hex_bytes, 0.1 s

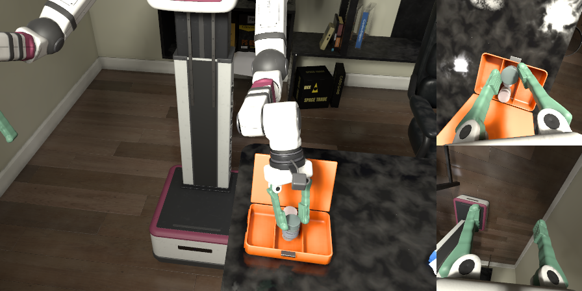R -515 524 695, 0 100 0, -99 0 14, 100. L 154 617 528, 14 92 -37, -93 0 -36, 31. Camera 724, 0 63 78, 100 0 0

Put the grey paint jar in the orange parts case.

8008018008008008000007D780687F800800800FFF
